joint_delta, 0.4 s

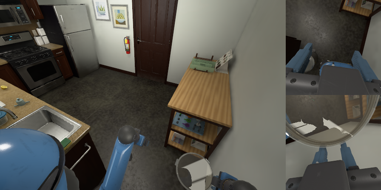R joints -4 -8 140 0 -108 -80, 416 -190 1108, 41 3 -91, 91 -10 40, 33. L joints 1 -3 139 0 -108 0, 450 220 1135, 47 1 -88, 2 -100 0, 94. Torso joints 828. Base. Head 25 38. Camera 108 36 1767, 71 33 -62, 42 -91 0

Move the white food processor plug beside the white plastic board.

R502499503503500501468 L500499502500500500500 B572500509 E499500
